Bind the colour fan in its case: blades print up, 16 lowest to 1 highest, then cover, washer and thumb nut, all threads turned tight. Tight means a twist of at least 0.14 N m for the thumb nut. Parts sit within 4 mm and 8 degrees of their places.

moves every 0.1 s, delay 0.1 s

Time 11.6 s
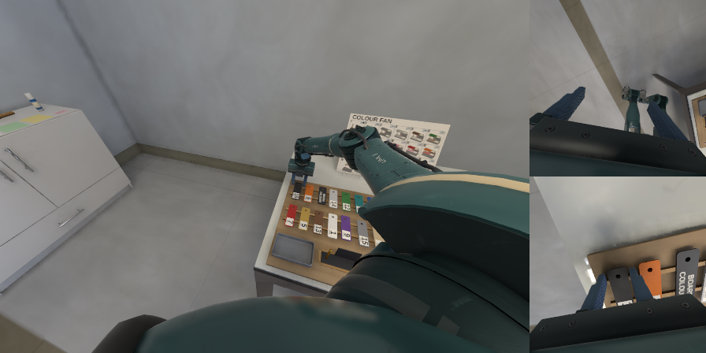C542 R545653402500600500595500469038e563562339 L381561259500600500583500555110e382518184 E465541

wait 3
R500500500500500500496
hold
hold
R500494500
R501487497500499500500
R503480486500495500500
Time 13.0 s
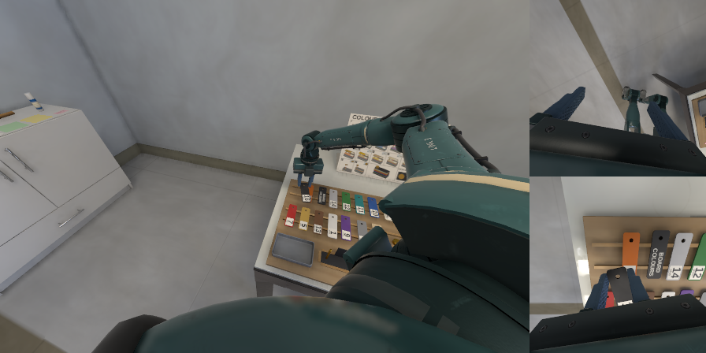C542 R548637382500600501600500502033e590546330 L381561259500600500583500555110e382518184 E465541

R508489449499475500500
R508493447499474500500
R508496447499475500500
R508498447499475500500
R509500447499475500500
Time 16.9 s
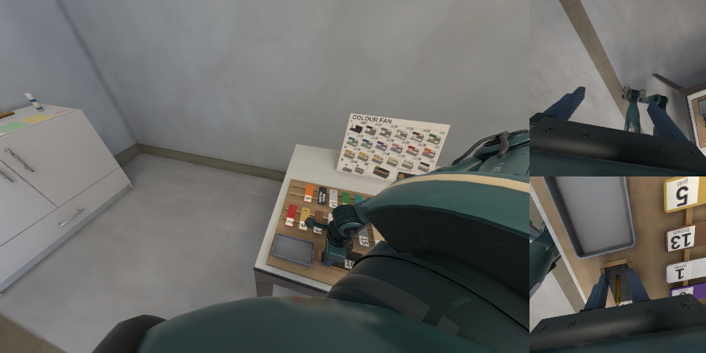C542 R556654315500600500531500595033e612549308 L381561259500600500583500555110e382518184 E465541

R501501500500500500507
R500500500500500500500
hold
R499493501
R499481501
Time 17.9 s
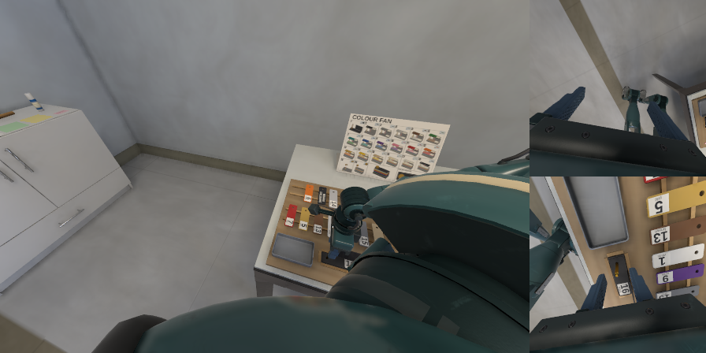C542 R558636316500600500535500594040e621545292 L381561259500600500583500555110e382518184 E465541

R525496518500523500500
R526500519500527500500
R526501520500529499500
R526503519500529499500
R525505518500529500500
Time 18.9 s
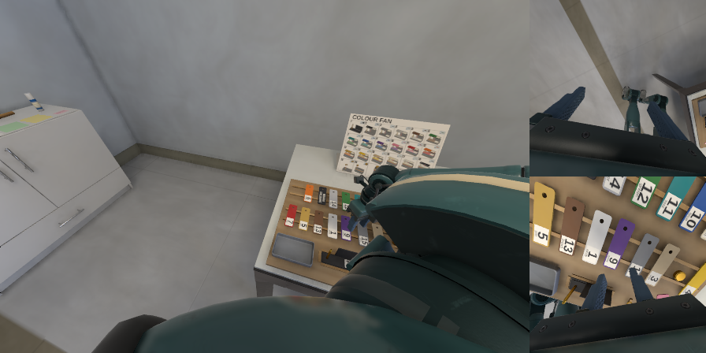C542 R585639336500600499598500520040e623545284 L381561259500600500583500555110e382518184 E465541

R524512517501529500500e498503508
R522511517500526499500e498503509
R519510514500521499500e497504508 Le500500500
R514508510500514500500
R508504506501508500500
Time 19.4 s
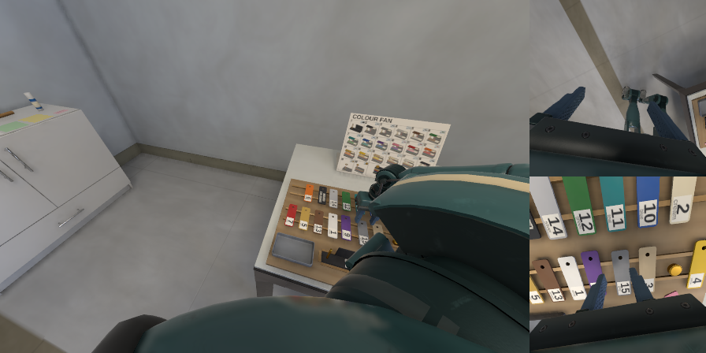C542 R597645345500600500596500474040e622546288 L381560259500600500583500555110e382518184 E465541

hold
R500500500500501500500
R500500500
hold
hold
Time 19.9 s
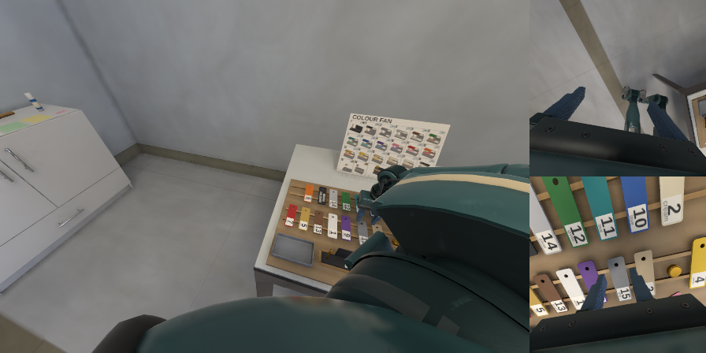C542 R598645345500600500595500469040e622546289 L381561259500600500583500555110e382518184 E465541

hold
R501506503
R502512505
R501516505
R501516504e493499519
R501512502
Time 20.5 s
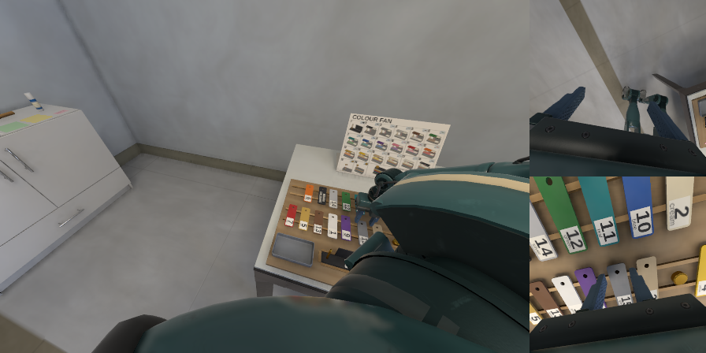C542 R599652348500600500595500469040e620547295 L381561259500600500583500555110e382518184 E465541

R500506501
hold
R500500500
R500500500500500500490
hold
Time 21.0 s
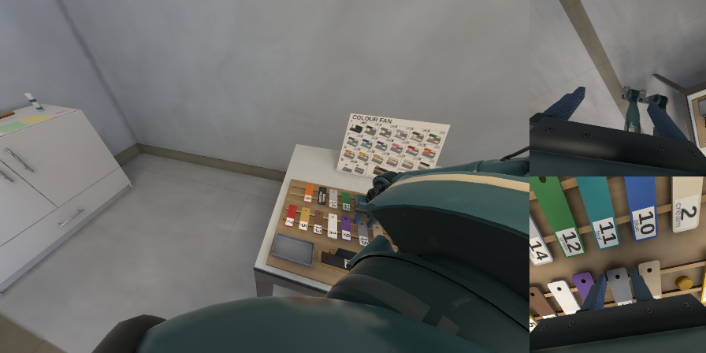C542 R599653348500600500595500469034e619546296 L381561259500600500583500555110e382518184 E465541

hold
hold
R500500500500500500496
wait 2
R500494500
R500486500500499500500
R498477498500494500500
R495470496500487500500
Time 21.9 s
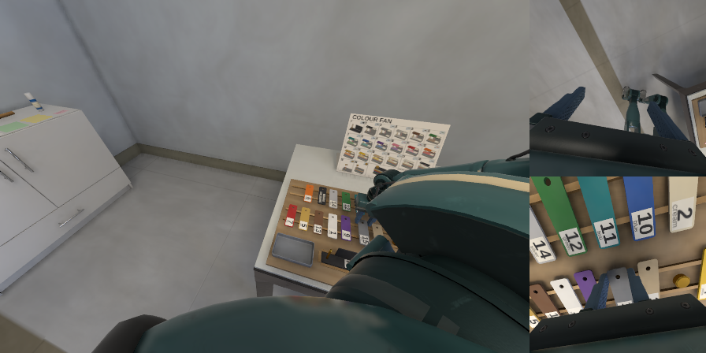C542 R599649348500600500596500471033e621545292 L381561259500600500583500555110e382518184 E465541

R489472491500480500500
R483477484500474500500e506497481
R477485480500472500500e504498486
R474490478500472500500e502498491
R473495477499472500500e501496496
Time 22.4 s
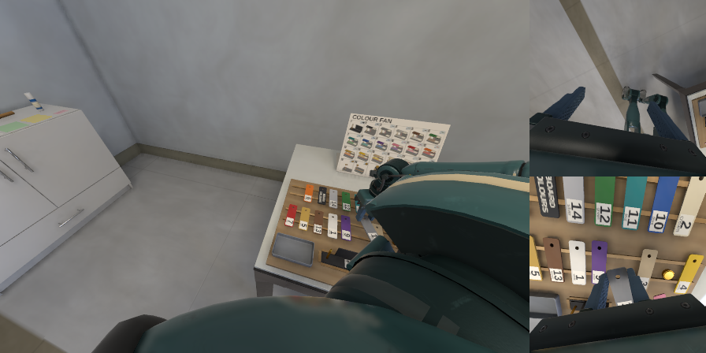C542 R590637340500600501599500514033e624543283 L381561259500600500583500555110e382518184 E465541

R474497477499472500500e501498497
R473498477500472501500
R473499476500472501500
R473500476499472500500
R473501477499472500500
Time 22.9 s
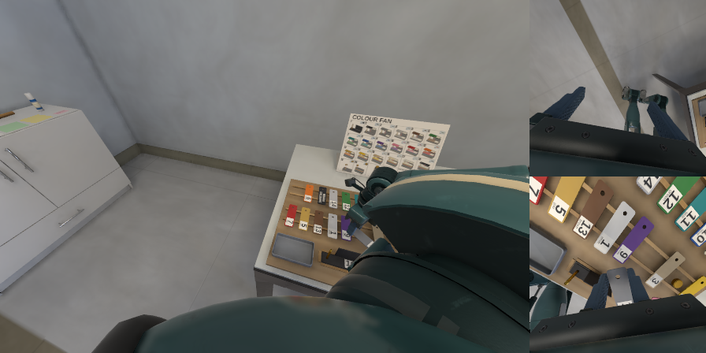C542 R575635327500600500578500563033e623542284 L381561259500600500583500555110e382518184 E465541

R473501477500472500500
R474501477500472501500
R478500481500477501500
R482500485499482500500
R489500491499489500500
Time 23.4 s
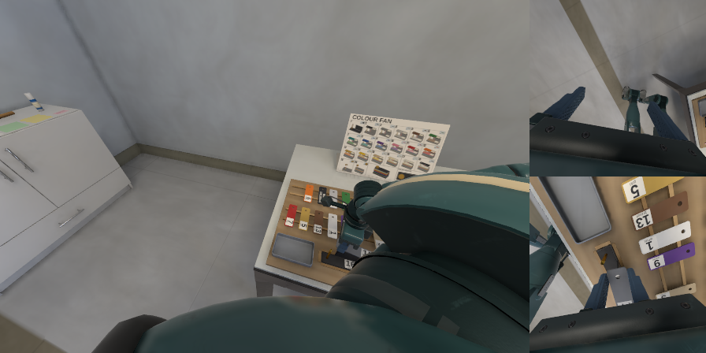C542 R562636316500600500539500592033e621542291 L381561259500600500583500555110e382518184 E465541

R495501496500495500500e500504502
hold
R500500500
R500500500500500500500
hold
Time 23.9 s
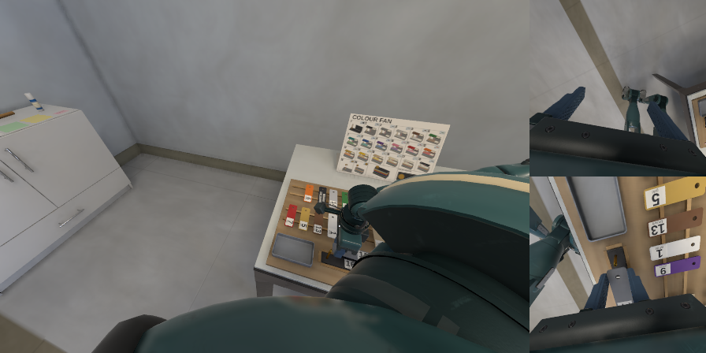C542 R560636314500600500532500595033e621543292 L381561259500600500583500555110e382518184 E465541

hold
R497501501
R493502502
R492504502500499500500
R493505502
R496505501
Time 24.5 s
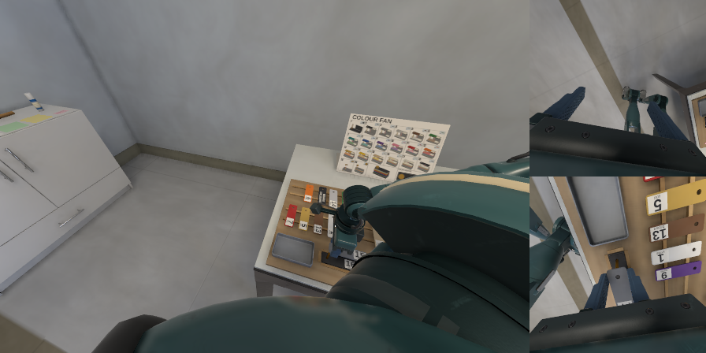C542 R557638315500600500531500595033e619544296 L381561259500600500583500555110e382518184 E465541

R498505501
R500506500
R500508500
R500514500
R500520500
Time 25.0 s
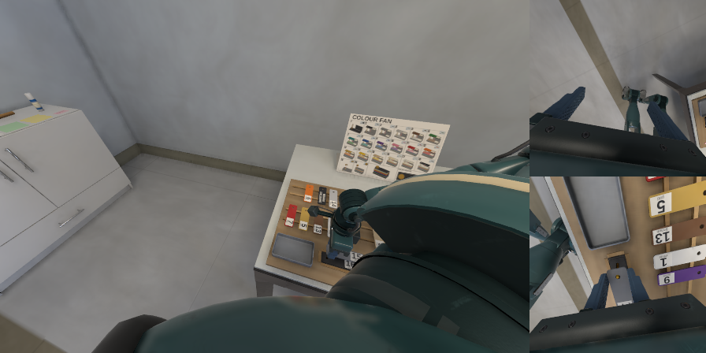C542 R556642315500600500531500595033e617545300 L381561259500600500583500555110e382518184 E465541

R501524499
R501524499
R501519500500499500500
R501513500
R501507500
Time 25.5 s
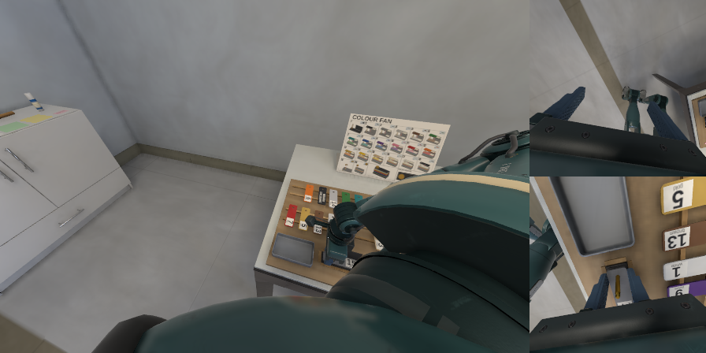C542 R556653315500600500530500595033e613548308 L381561259500600500583500555110e382518184 E465541

hold
hold
hold
R501500499500499500510
R501500499500499500505
hold
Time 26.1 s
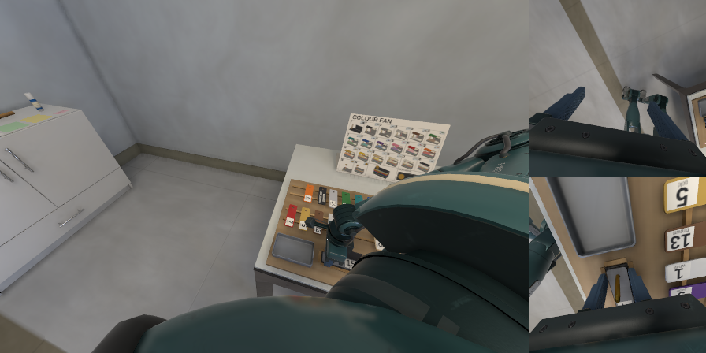C542 R556654315500600500530500595042e612548308 L381561259500600500583500555110e382518184 E465541

hold
R499493500
R499482501
R500469501
R500459500
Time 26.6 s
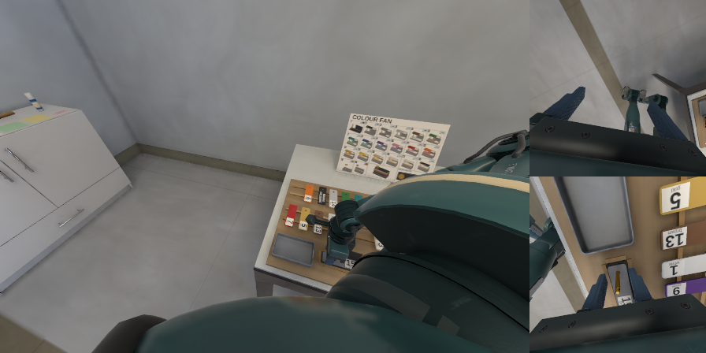C542 R556646315500600500530500596038e616546303 L381561259500600500583500555110e382518184 E465541

R503462509500504500500e514493473
R509474526500509499500e509498482
R514488540499516500500e502502494
R517497546499524500500
R517502547500528500500
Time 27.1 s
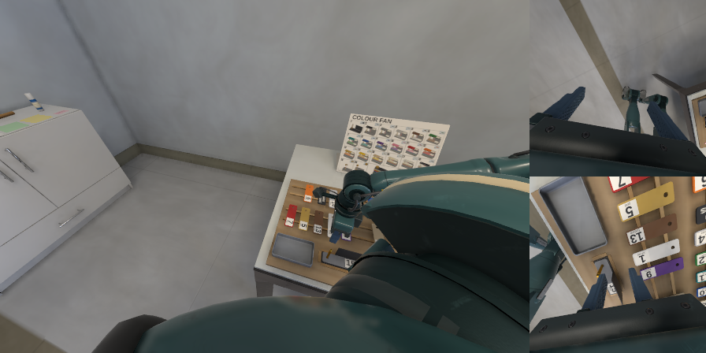C542 R562634330500600499551501586038e619544295 L381561259500600500583500555110e382518184 E465541

R517505547501529499500
R517507547501529499500
R517508546500529500500
R517509546500529500500
R517510547501529499500
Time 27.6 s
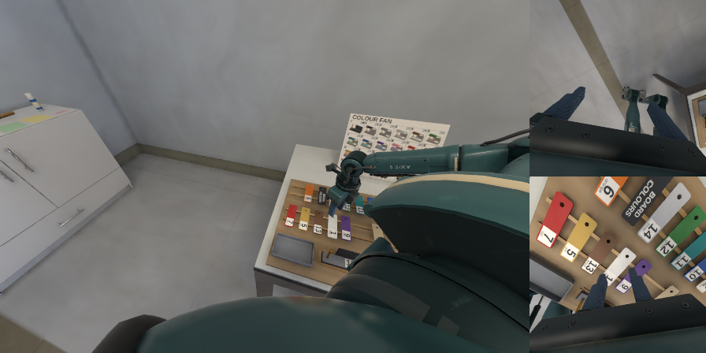C542 R571638355500600499589501546038e614547305 L381561259500600500583500555110e382518184 E465541

R517510546501528499500
R517510546501528500500
R517510545501528500500
R516509542501528499500
R513508535500526499500
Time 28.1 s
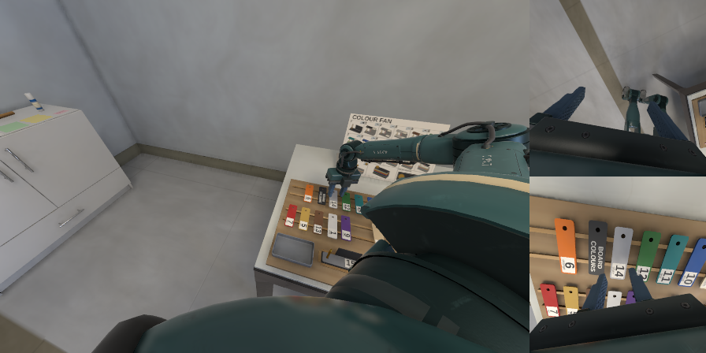C542 R580643380499600500600500493038e603550319 L381561259500600500583500555110e382518184 E465541

R510506527500522499500
R507504518501515499500e486503512
R504502509501508499500
R502500504
hold
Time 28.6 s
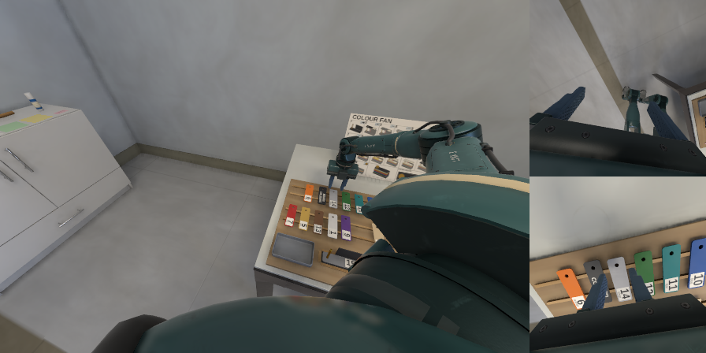C542 R583645389500600500595500469038e597552324 L381560259500600500583500555110e382518184 E465541

hold
hold
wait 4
R501505501
R501510503
R501512504
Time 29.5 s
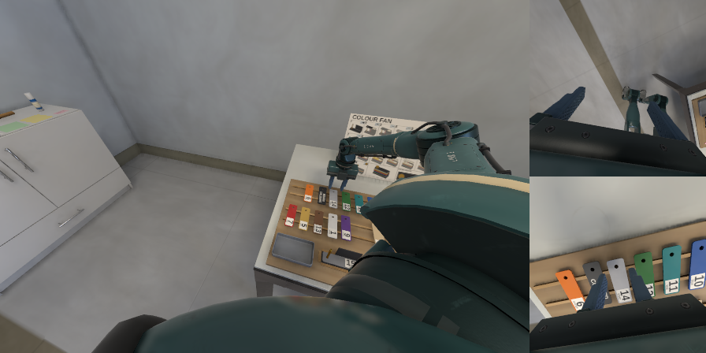C542 R583647389500600500595499469038e595553325 L381560259500600500583500555110e382518184 E465541

R501512504
R501512502
R500511501
R500507501
R500504500
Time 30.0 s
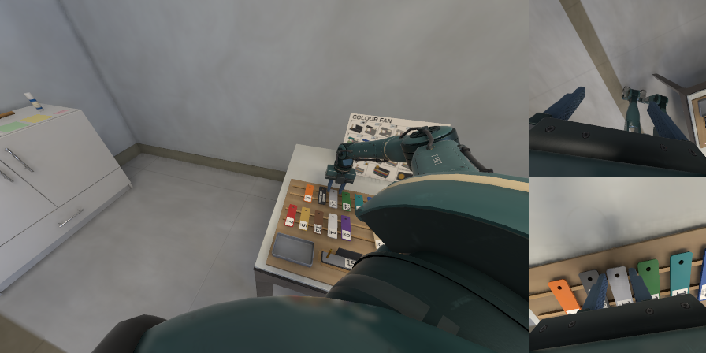C542 R584653390500600500595500469038e592557327 L381560259500600500583500555110e382518184 E465541

R500501500
hold
hold
R500500500500500500492
hold
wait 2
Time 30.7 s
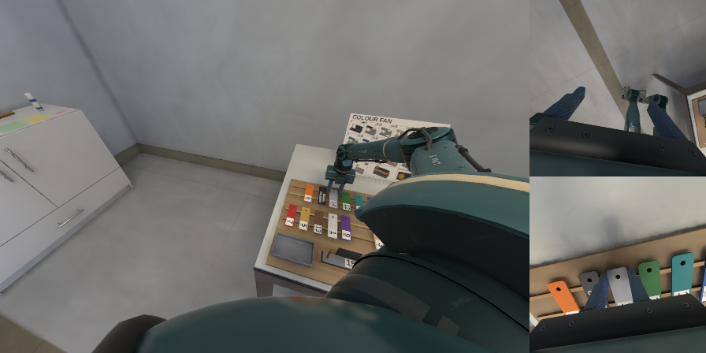C542 R584653390500600500595500469033e592557327 L381560259500600500583500555110e382518184 E465541

hold
R500500500500500500496
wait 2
R500494500
R499487497500499500500
R496478486500494501500
R492473474500488501500
R489473463500480500500
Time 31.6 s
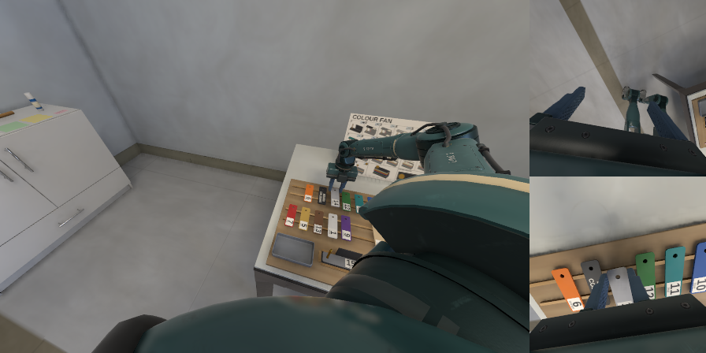C542 R582644384500600500598500478033e600551321 L381560259500600500583500555110e382518184 E465541

R486476457499474500500
R484482452499472501500
R484488449499472501500
R484493448499471500500
R484496447499471500500
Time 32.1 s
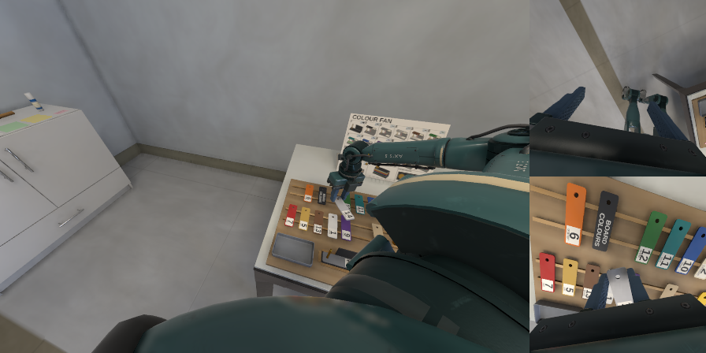C542 R574635359500600501596499529033e615546304 L381560259500600500583500555110e382518184 E465541

R484499447499472501500
R484501448499472501500e511497480
R484501448499472500500e510498482
R484501449499471500500e507497485
R485501453499472500500e505496489
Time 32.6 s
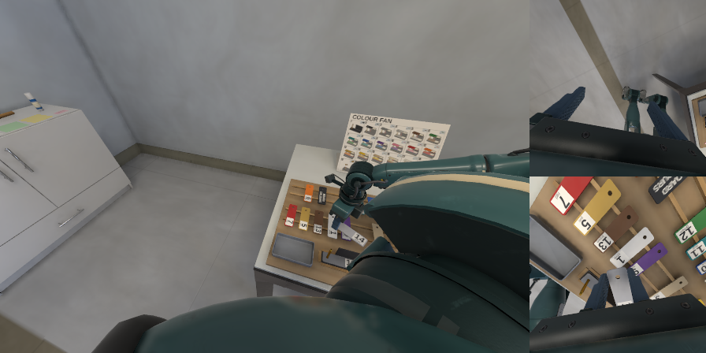C542 R565636330500600500567499575033e620545293 L381561259500600500583500555110e382518184 E465541

R487501458499473500500
R490500467500477500500
R493500477500482501500
R496500486499489501500
R498500494499495500500
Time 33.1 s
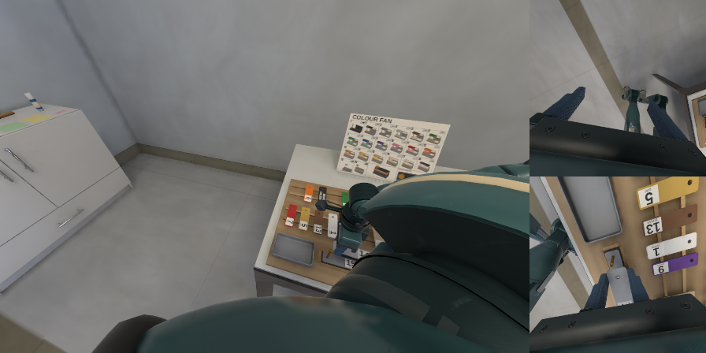C542 R560636314500600500534500594033e621542291 L381560259500600500583500555110e382518184 E465541

hold
hold
R500500500500500500500
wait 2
R496502501
R493503502
R492504503
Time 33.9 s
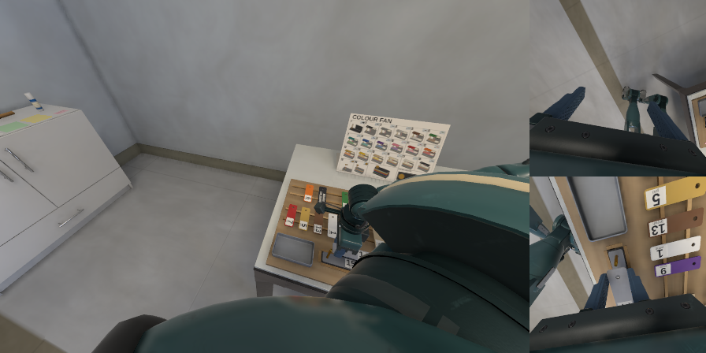C542 R559636314500600500532500595033e620543294 L381560259500600500583500555110e382518184 E465541

R493504503
R495505502
R498505501
R500506500
R501508500
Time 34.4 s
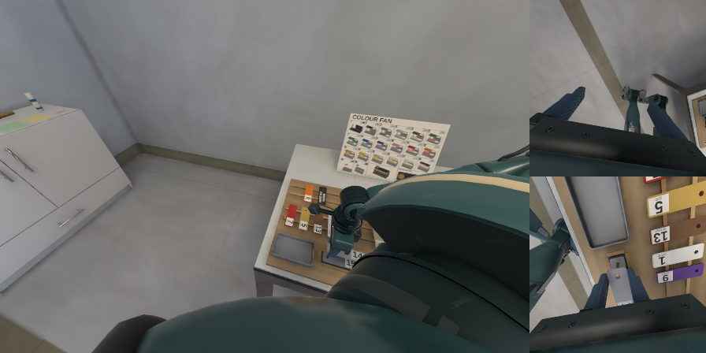C542 R556639315500600500532500595033e618544298 L381560259500600500583500555110e382518184 E465541

R500513500
R500519499
R501525499
R501524500
R502519500500499500500
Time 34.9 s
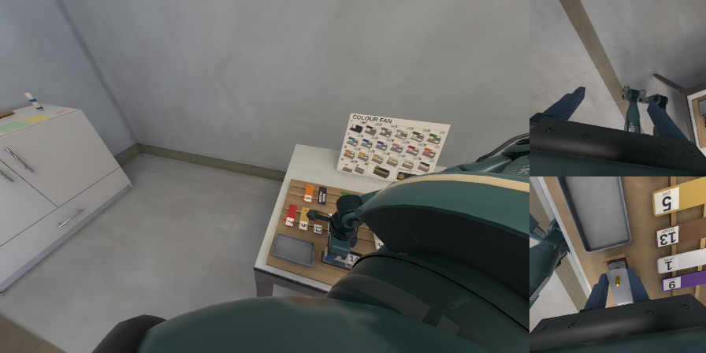C542 R556648315500600500532500595033e615547305 L381560259500600500583500555110e382518184 E465541

R501512500500498500500
R501506499
hold
hold
R502501500500500499510
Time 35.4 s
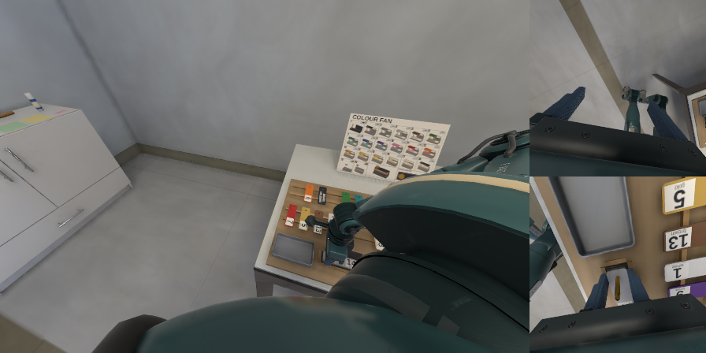C542 R556652315499600500530500595033e613548307 L381560259500600500583500555110e382518184 E465541

R502501500500500499507
hold
hold
R499497500
R499488500
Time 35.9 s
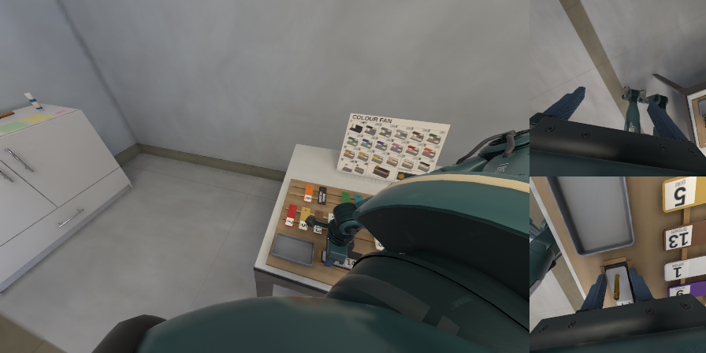C542 R556652315500600500530500595040e613548307 L381560259500600500583500555110e382518184 E465541

R500477500
R499465500
R499460502500501500500
R500469509500506500500
R501482518500512500500
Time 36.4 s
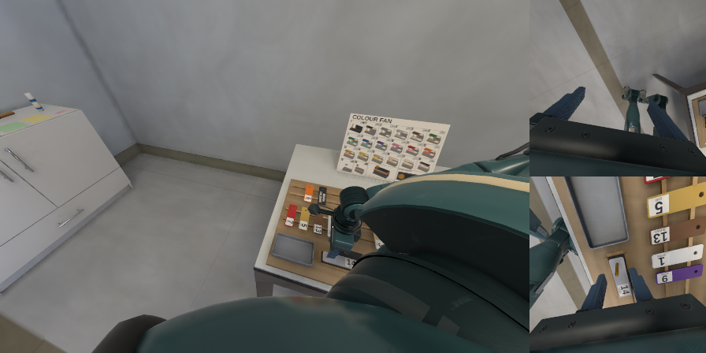C542 R556636317500600500534500594040e619543297 L381560259500600500583500555110e382518185 E465541

R502493524500520500500
R502498526500526500500
R502500527500528500500
R502501528500529500500
R502504527500529500500
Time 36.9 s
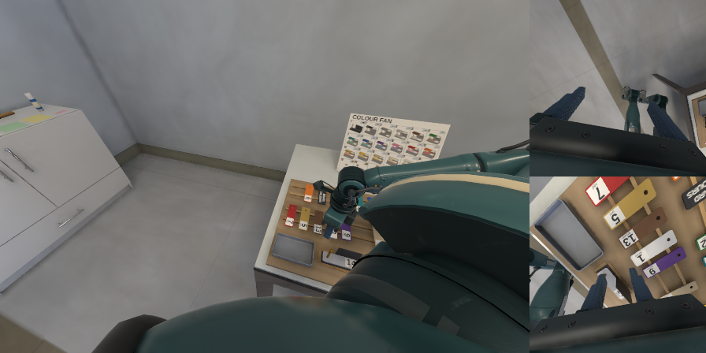C542 R557634331500600500573500568040e617545300 L381560259500600500583500555110e382518184 E465541

R501505526500529500500
R501506526500529500500
R502508526501529500500
R502511525501528499500
R502512524500528499500
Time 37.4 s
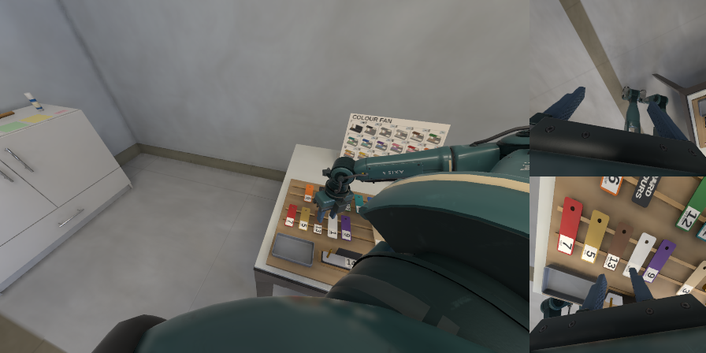C542 R558638345500600500598500520040e613547307 L381560259500600500583500555110e382518184 E465541

R502512524500528500500
R502512523501528500500
R502511521501524500500
R501510518500518500500
R500507512500511500500
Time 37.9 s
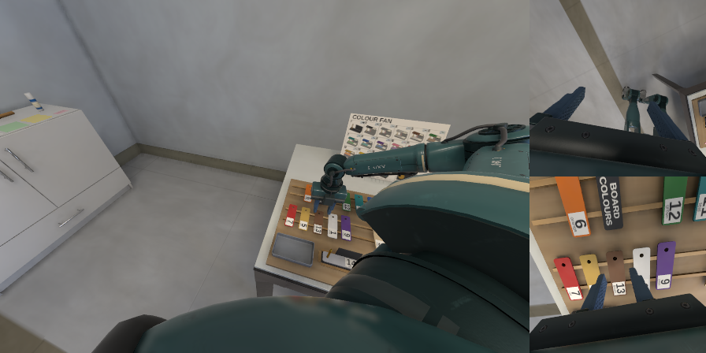C542 R559644357500600499596500474040e608549314 L381560259500600500583500555110e382518184 E465541

R500503506501505500500
hold
R501500500500500500500
hold
hold
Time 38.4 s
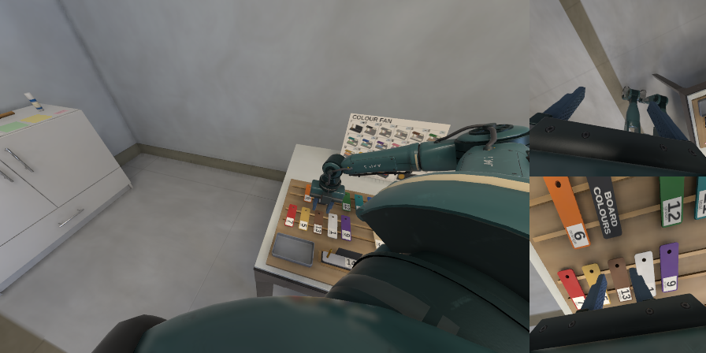C542 R559645358500600500595500469040e607550315 L381560259500600500583500555110e382518184 E465541

hold
R500507502
R501513503
R501517503
R501517502
R501512501
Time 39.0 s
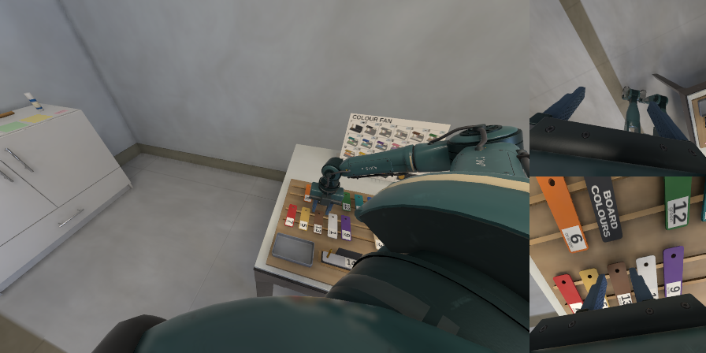C542 R559651359500600500595500469040e604552318 L381560259500600500583500555110e382518184 E465541

R500506501
hold
hold
R500500500500500500490
hold
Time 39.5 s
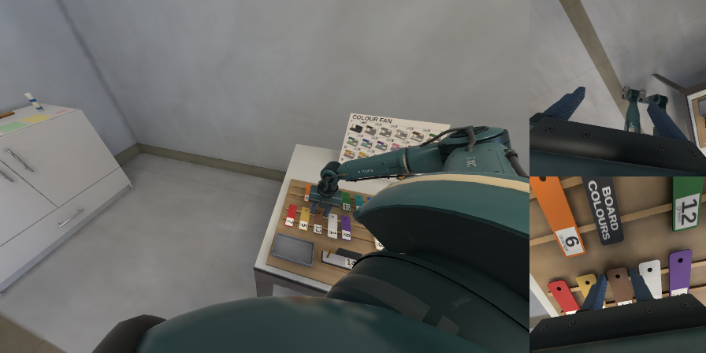C542 R560653360500600500595500469040e604552318 L381560259500600500583500555110e382518184 E465541

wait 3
R500500500500500500496
hold
hold
R500494500
R500486500500499500500
R500477499500494500500
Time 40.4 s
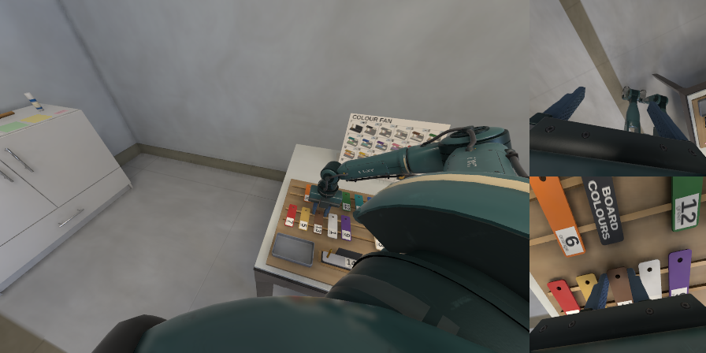C542 R560651360500600500595500469033e605551317 L381560259500600500583500555110e382518184 E465541

R500473496500488500500
R500473489500480500500
R500477481500474500500
R500484475499472500500
R500490471499472500500
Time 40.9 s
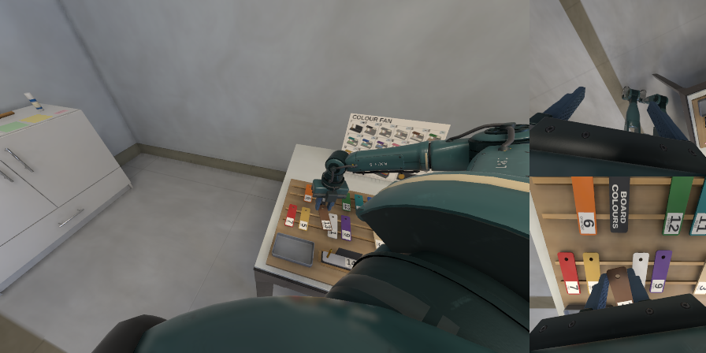C542 R560638354500600500600500502033e611547309 L381560259500600500583500555110e382518184 E465541

R500493468500472500500
R500496468500472500500
R500498468499471500500
R500499468499472500500
R500500467499472500500e509497486
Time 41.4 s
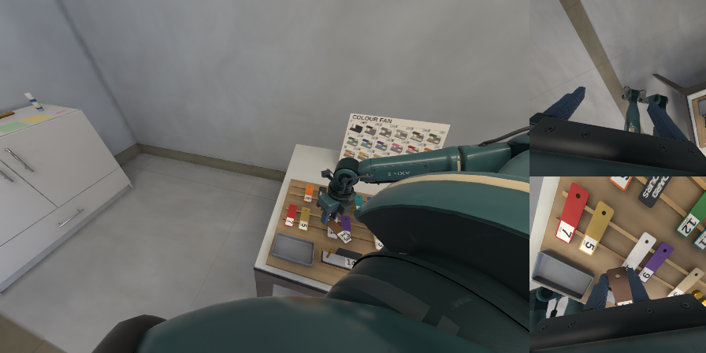C542 R560636336500600500584500554033e617544301 L381560259500600500583500555110e382518184 E465541

R500500468500472500500
R500500469500472500500
R500501468499472500500
R500501472499477500500
R500500477499482500500
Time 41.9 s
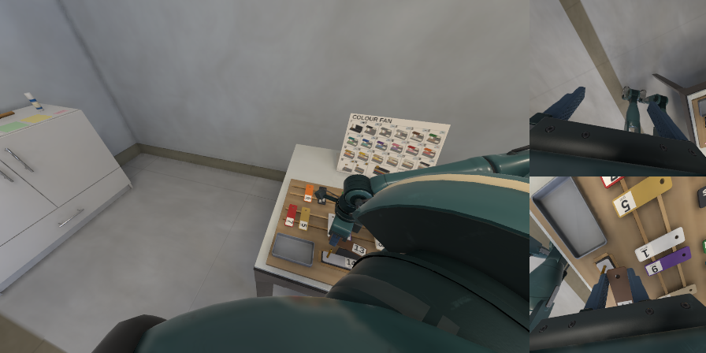C542 R560636319501600500546500589033e620541295 L381560259500600500583500555110e382518184 E465541

R500500486499489501500
R500500494500495501500
hold
hold
hold
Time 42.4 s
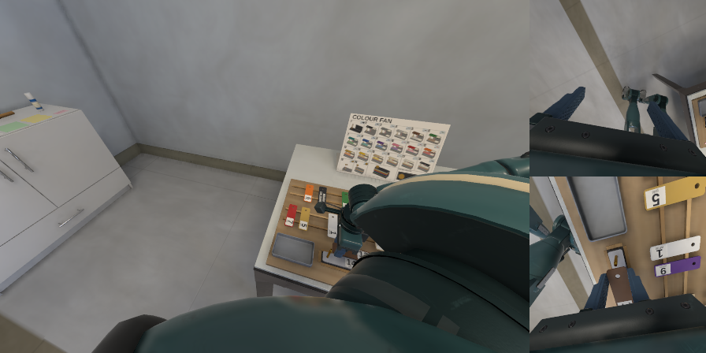C542 R560636314500600500532500595033e620540293 L381560259500600500583500555110e382518184 E465541

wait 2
R497502501
R493503502
R492504502
R493504502
R496505501
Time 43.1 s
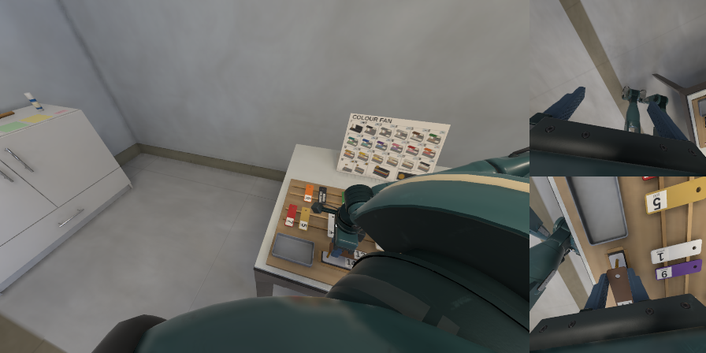C542 R557637315500600500532500595033e618542297 L381560259500600500583500555110e382518184 E465541

R499505501
R500506500
R500508500
R500513500
R500518500
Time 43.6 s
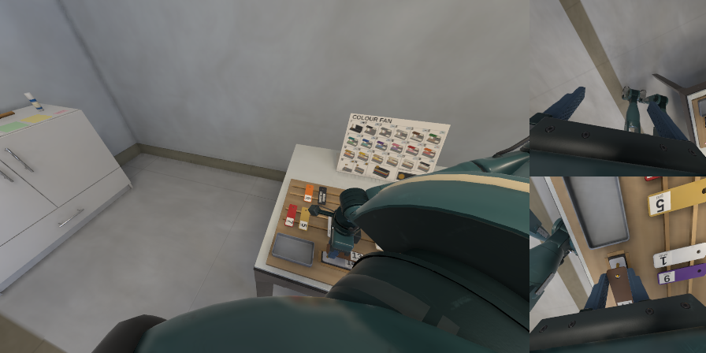C542 R556641315500600500533500595033e617543301 L381560259500600500583500555110e382518184 E465541

R501522500
R501522500
R501517500500499499500
R501512499500498500500
R501506499
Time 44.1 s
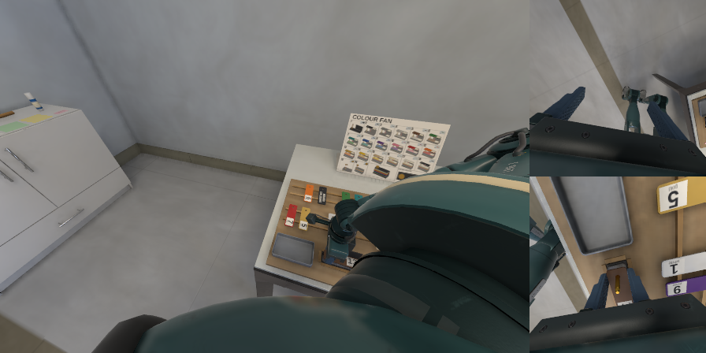C542 R556651315500600500531500595033e613547307 L381560259500600500583500555110e382518184 E465541

hold
hold
R501500500500500499510
R501500500500500499507
hold
